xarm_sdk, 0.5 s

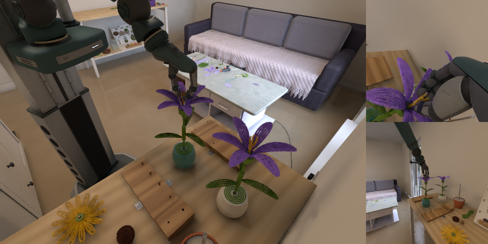R 610 -6 1152, 4 -7 -100, 100 6 4, 7, tips 15 36 124, 24 58 125, 6 57 126. Base. Camera 823 -403 1443, -35 66 -66, 88 47 -1
arm.set_servo_cartesian([610.2, -5.6, 1152.0, 177.7, 4.3, 93.5])
arm.set_gripper_position(61)
arm.move_thumb(15.1, 35.9, 124.2)
arm.move_index(24.1, 58.1, 124.8)
arm.move_middle(6.5, 57.5, 125.8)
base.move(0.0, 0.0, 0.0)

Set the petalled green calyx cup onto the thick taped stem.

arm.set_servo_cartesian([610.3, -6.0, 1152.2, 177.7, 4.4, 93.5])
arm.set_gripper_position(229)
arm.move_thumb(15.3, 26.8, 124.3)
arm.move_index(24.1, 66.4, 125.2)
arm.move_middle(6.4, 67.9, 124.9)
base.move(0.2, 0.0, 0.0)
